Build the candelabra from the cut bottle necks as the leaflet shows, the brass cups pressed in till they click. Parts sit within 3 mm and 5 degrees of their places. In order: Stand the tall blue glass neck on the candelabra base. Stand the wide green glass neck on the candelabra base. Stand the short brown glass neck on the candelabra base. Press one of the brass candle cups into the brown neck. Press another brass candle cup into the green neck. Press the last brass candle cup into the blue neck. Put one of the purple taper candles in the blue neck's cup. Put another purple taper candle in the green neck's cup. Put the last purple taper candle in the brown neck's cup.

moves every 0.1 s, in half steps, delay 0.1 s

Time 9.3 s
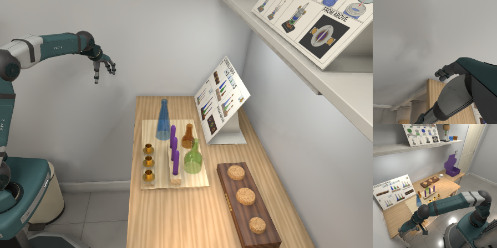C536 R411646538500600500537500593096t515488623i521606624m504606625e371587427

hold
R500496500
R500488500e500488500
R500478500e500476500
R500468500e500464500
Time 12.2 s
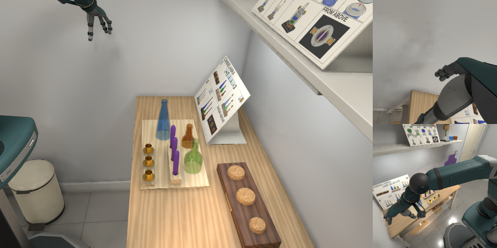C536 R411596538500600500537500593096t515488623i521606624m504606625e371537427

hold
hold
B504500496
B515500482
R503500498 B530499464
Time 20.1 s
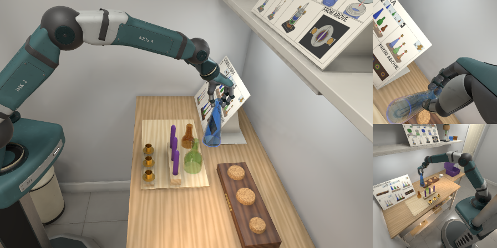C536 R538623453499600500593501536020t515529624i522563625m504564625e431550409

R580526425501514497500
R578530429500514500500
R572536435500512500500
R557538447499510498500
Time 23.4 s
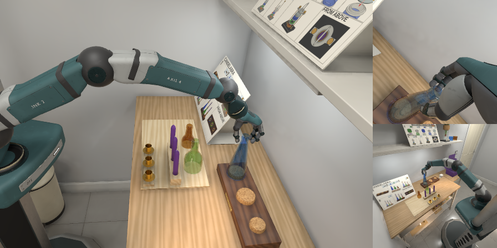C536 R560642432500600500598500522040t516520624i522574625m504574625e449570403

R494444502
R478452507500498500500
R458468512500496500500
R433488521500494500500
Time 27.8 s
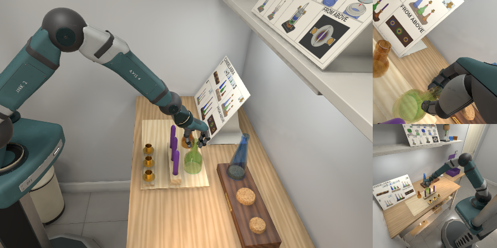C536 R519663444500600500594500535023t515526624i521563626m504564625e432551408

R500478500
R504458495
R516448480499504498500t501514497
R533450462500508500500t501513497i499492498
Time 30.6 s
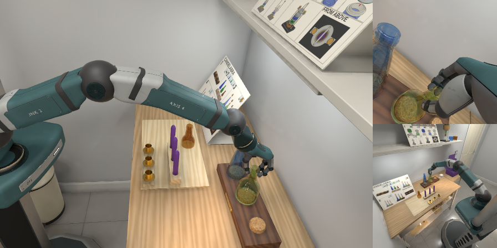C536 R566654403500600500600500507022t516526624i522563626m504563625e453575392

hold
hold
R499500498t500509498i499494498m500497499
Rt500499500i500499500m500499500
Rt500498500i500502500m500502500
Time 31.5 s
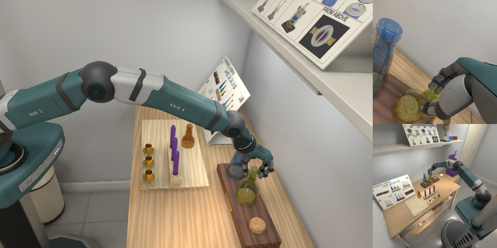C536 R565655403500600500600500507032t516521624i522568626m504568626e453575392

hold
R500490500t500495500i500509500m500509500
R500472500
R498454501
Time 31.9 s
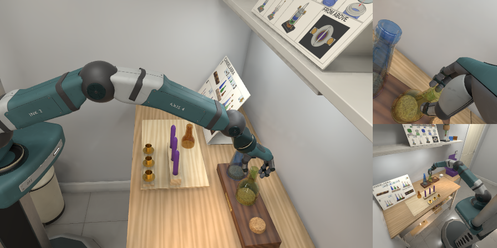C536 R566653403500600500600500507042t515519624i522576626m504576626e452574392

R493440504
R476442515501498502500
R450454530501496502500
R428472546500492500500
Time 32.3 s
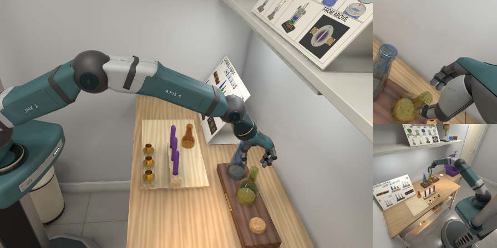C536 R560642406500600500600500508046t515517624i522577626m504578626e447565393

R414486562500488500500
R413498575498486501500
R418506583499484503500
R426510592501484502500
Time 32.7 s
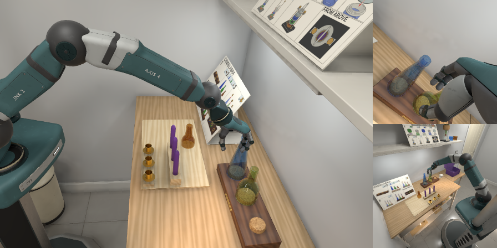C536 R545640419501600500599499517046t515517624i522577626m504578626e438554396

R435514599501482502500
R441518601501480502500
R448522604498480501500
R452526607500480500500
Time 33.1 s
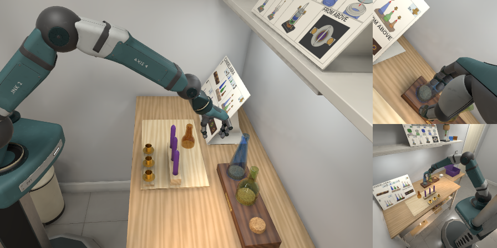C536 R532644438500600500596500529046t515517624i522577626m504578626e431549403

R453528608501480502500
R454528610501480502500
R456526609500480500500
R455530605500480500500
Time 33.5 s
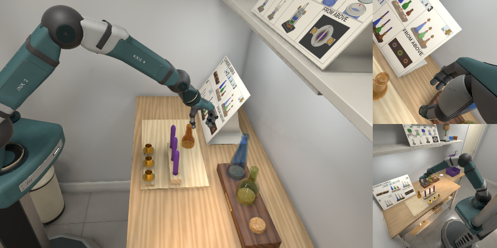C536 R521650463500600499589500545046t515517624i522577626m504578626e430551413

R456536599500482500500
R466538581502486499500
R480540551
R489532524501496502500
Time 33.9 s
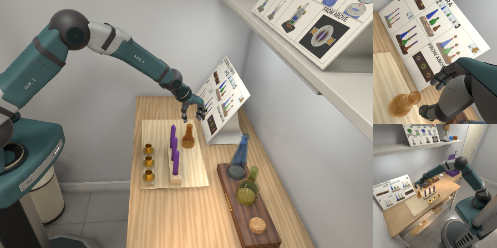C536 R515657478500600500585500553046t515517624i522577626m504578626e430555420

R494516509
R497504502500500500500
hold
hold
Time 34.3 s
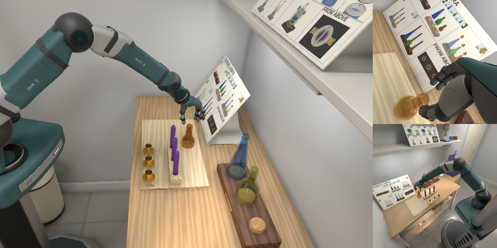C536 R514660480500600500584500554046t515517624i522577626m504578626e431557422

R499516498m500499499
R499532498t500501500i499499499
R499542498t500506499i499495499m500498499
R500542500t500504500i500496500m500496500
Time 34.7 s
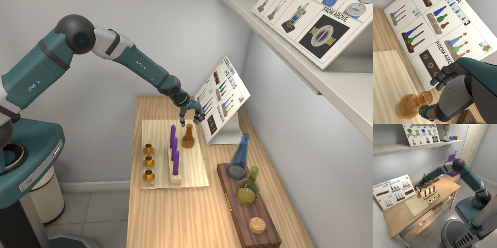C536 R514665480500600500584500554043t516518624i521576625m504576625e432559423

R500536500t500504500i500497500m500499500
R500526500t500500501m500498501
R499514498t500504500i500496500m500499500
Rt499499500i500501500m501500500
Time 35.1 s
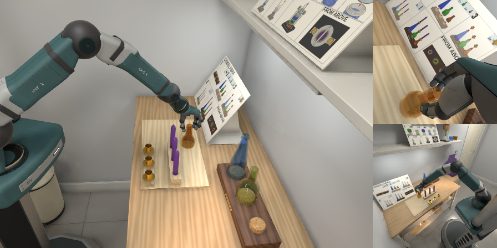C536 R514671480500600500584500554037t516521624i521572625m504574625e434562424

R500500500i500501500m500499500
R500500500t500504500i500496500m500496500
Rt500504500i500496500
Rt500504500i500496500m500495500
Rt500504500i500496500m500495500
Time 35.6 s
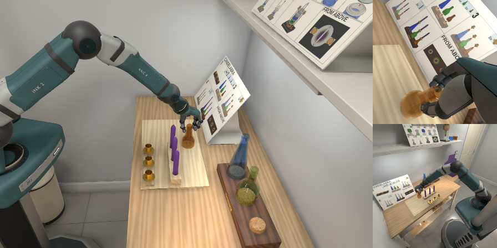C536 R514671480500600500584500554031t515524624i521569625m504571625e434562424

Ri500496500m500495500
Rt500504500i500496500m500495500
Rt500499500i500501500m500495500
Rt500501500i500499500m501500500
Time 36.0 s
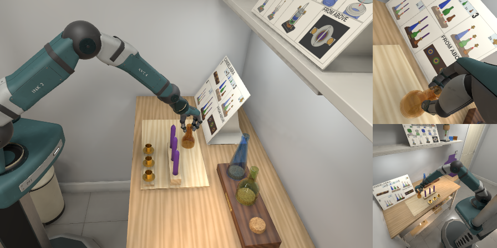C536 R514671480500600500584500554025t515526625i521566625m504564626e434562424

Rt500508498i500495499m500499499
Rt501514496i500491497m500497498
Rt501512497i500493498
Rt501512497i499493498
Rm500496499
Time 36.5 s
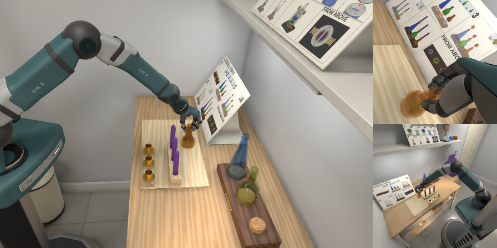C536 R514671480500600500584500554021t515528624i522565625m504565625e434562424

Ri499492498
Rt501512497
R500496500t501513497
R501480497
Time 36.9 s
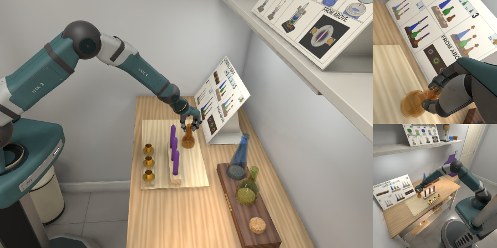C536 R514671480500600500584500554021t515528624i521565625m504564625e434562424

R503462493t501513496i500491497m501495498
R509452473500506500500t501514496
R516456447500510500500t501515496i500490497
R526466422500514500500t501517495i499489497m500494498
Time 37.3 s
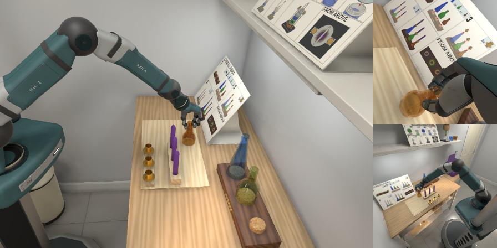C536 R515664476500600500586500552021t515529624i522564625m504564625e432557420

R531478404500518500500
R535484395500520500500
R537488394500520500500
R538488393500518500500
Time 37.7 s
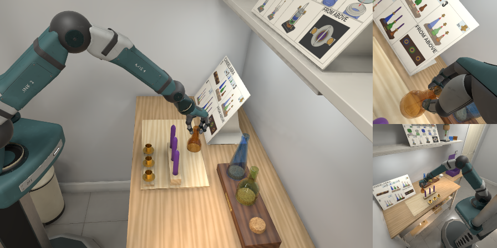C536 R520660459500600500591500542021t515529624i521564625m504564625e432554414

R538488393500518500500
R537488391500520500500
R537488391500520500500
R537488391500520500500
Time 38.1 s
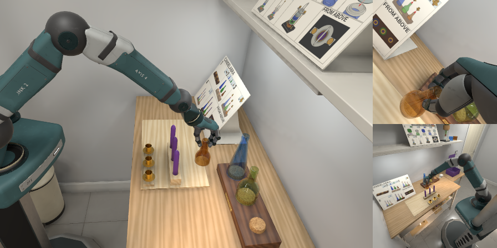C536 R529657435500600500596500527021t515529624i521564625m504564625e434552403

R538488393498518501500
R535490392498518501500
R537490391500518500500
R540492392500520500500
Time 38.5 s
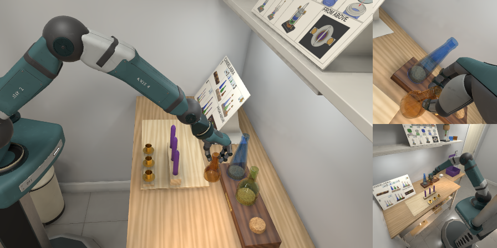C536 R536655416499600500599501515021t515529624i521564625m504564625e436553397

R545492395499518498500
R552492400499516498500
R561492406499516498500
R574492415500514500500
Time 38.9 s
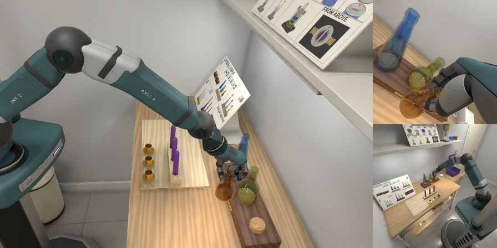C536 R545654395500600500600500502021t515529624i521564625m504564625e440556389

R583494426500510500500
R584500439499508498500
R579508452499506498500
R558518468
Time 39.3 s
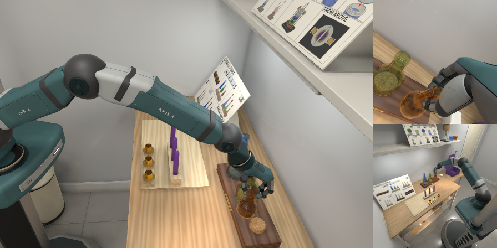C536 R564653379499600500600501493021t515529624i521564625m504564625e453574382

R534526483499502498500
R513518494
hold
R500500500
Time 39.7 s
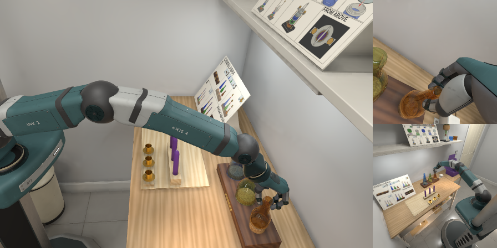C536 R570657375499600500600501492021t515529624i521564625m504564625e456582381

hold
hold
R498508501
R497516499
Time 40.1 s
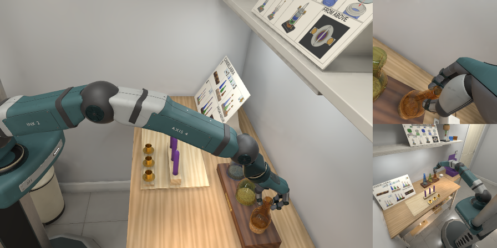C536 R570657375500600500600500492021t515529624i521564625m504564625e456582381

R497522499
R499522498
R500522500
R500520500
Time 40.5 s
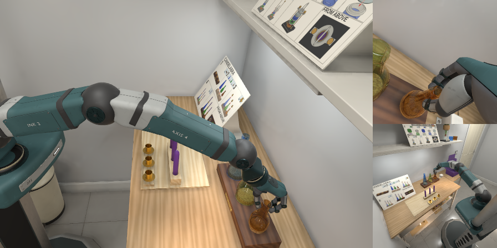C536 R570662375500600500600500492021t515529624i521564625m504564625e457584381

R500512500
hold
hold
hold
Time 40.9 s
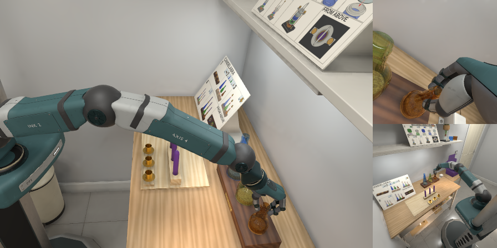C536 R570664375500600500600500492021t515529624i521564625m504564625e457584381

Rt501508498i500495499m500497499
Rt500501500i500499500m500499500
Rt500498500i500502500m500502500
Rt500496500i500504500m500505500
Ri500504500m500505500
Ri500503500
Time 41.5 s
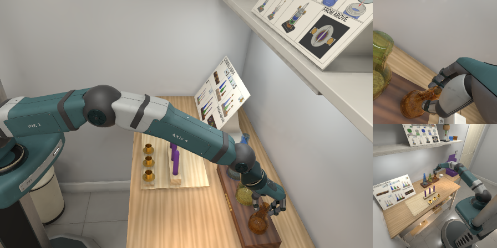C536 R570664375500600500600500492026t515526624i521566625m504566625e457584381

Ri500502500m500502500
Rt500499500
R500490500t500492500i500508500m500508500
R500472500
R497454502
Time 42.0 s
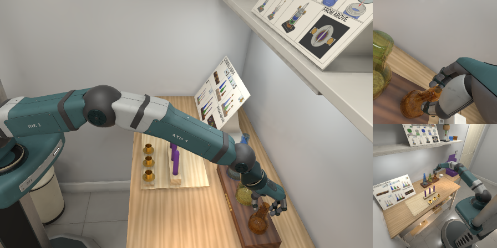C536 R570664375500600500600500492034t515522624i521571625m504572625e457584381

R492444503
R473448510500500500500
R445464521500498500500
R416482532500496500500
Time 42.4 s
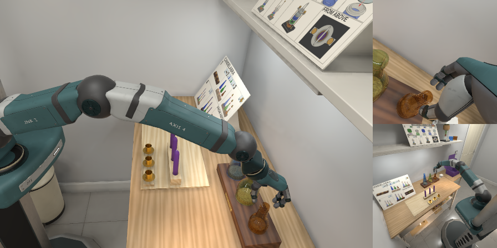C536 R567654376500600500600500492046t515516624i522577625m504578625e454576381

R399498538500494500500
R394510542501494502500
R393516544499494503500
R394518546499492503500
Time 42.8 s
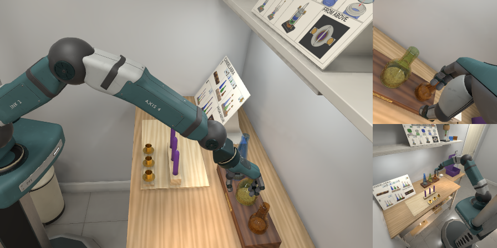C536 R545653385501600500600499496046t515516624i522577625m504578625e438554385

R393520544499492503500
R393522544501492502500
R393522544501492502500
R394522542501492502500
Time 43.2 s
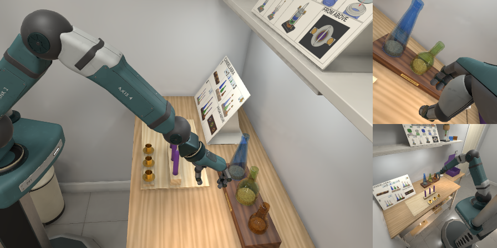C536 R526656392501600500600499501046t515516624i522577625m504578625e430546388

R393524540499490503500
R394526542499490503500
R397526547501488502500
R401526556501486502500
